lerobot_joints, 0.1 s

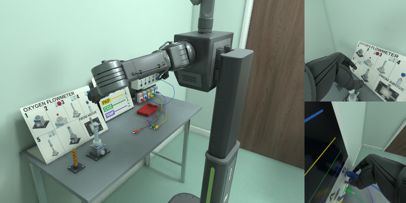R joints 60 52 -77 53 62 -45 116, 638 -486 169, 52 38 -76, 4 -91 -42, 8, tips 12 26 104, 13 55 106, 5 38 53, -9 36 47, -18 35 43. L joints 69 87 -95 142 14 -75 152, 436 330 311, 58 -27 -77, -42 -91 0, 21, tips 13 -16 104, 13 -63 106, 5 -36 62, -8 -34 55, -18 -33 50. Torso joints 886. Base. Camera -386 965 736, 55 -73 -40, -80 -61 1
{"right_j1.pos": 59.6, "right_j2.pos": 51.9, "right_j3.pos": -76.9, "right_j4.pos": 52.7, "right_j5.pos": 61.6, "right_j6.pos": -44.6, "right_j7.pos": 116.1, "right_grip.pos": 10, "right_thumb_x.pos": 12.1, "right_thumb_y.pos": 25.8, "right_thumb_z.pos": 103.9, "right_index_x.pos": 12.6, "right_index_y.pos": 54.8, "right_index_z.pos": 105.8, "right_middle_x.pos": 5.4, "right_middle_y.pos": 37.9, "right_middle_z.pos": 52.9, "right_ring_x.pos": -8.9, "right_ring_y.pos": 35.9, "right_ring_z.pos": 47.0, "right_little_x.pos": -18.3, "right_little_y.pos": 34.6, "right_little_z.pos": 43.2, "left_j1.pos": 68.7, "left_j2.pos": 87.0, "left_j3.pos": -95.4, "left_j4.pos": 142.0, "left_j5.pos": 13.7, "left_j6.pos": -75.2, "left_j7.pos": 152.2, "left_grip.pos": 26, "left_thumb_x.pos": 12.7, "left_thumb_y.pos": -15.7, "left_thumb_z.pos": 104.2, "left_index_x.pos": 12.9, "left_index_y.pos": -62.8, "left_index_z.pos": 105.6, "left_middle_x.pos": 4.8, "left_middle_y.pos": -36.2, "left_middle_z.pos": 62.2, "left_ring_x.pos": -8.1, "left_ring_y.pos": -33.9, "left_ring_z.pos": 55.5, "left_little_x.pos": -18.0, "left_little_y.pos": -32.7, "left_little_z.pos": 49.9, "t1.pos": 885.6, "forward.pos": 0.0, "left.pos": 0.0, "turn_left.pos": 0.0}

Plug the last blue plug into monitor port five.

{"right_j1.pos": 59.1, "right_j2.pos": 53.2, "right_j3.pos": -76.9, "right_j4.pos": 54.8, "right_j5.pos": 61.7, "right_j6.pos": -45.3, "right_j7.pos": 116.2, "right_grip.pos": 17, "right_thumb_x.pos": 12.7, "right_thumb_y.pos": 21.4, "right_thumb_z.pos": 103.9, "right_index_x.pos": 12.6, "right_index_y.pos": 57.4, "right_index_z.pos": 104.8, "right_middle_x.pos": 5.4, "right_middle_y.pos": 38.9, "right_middle_z.pos": 55.9, "right_ring_x.pos": -8.9, "right_ring_y.pos": 33.9, "right_ring_z.pos": 50.0, "right_little_x.pos": -18.3, "right_little_y.pos": 33.6, "right_little_z.pos": 46.2, "left_j1.pos": 68.7, "left_j2.pos": 87.1, "left_j3.pos": -95.4, "left_j4.pos": 142.1, "left_j5.pos": 13.7, "left_j6.pos": -75.2, "left_j7.pos": 152.3, "left_grip.pos": 26, "left_thumb_x.pos": 12.8, "left_thumb_y.pos": -15.9, "left_thumb_z.pos": 104.2, "left_index_x.pos": 12.7, "left_index_y.pos": -62.9, "left_index_z.pos": 104.8, "left_middle_x.pos": 4.8, "left_middle_y.pos": -36.7, "left_middle_z.pos": 61.8, "left_ring_x.pos": -8.1, "left_ring_y.pos": -34.2, "left_ring_z.pos": 55.4, "left_little_x.pos": -17.8, "left_little_y.pos": -32.7, "left_little_z.pos": 49.6, "t1.pos": 885.6, "forward.pos": -0.1, "left.pos": 0.0, "turn_left.pos": 0.0}
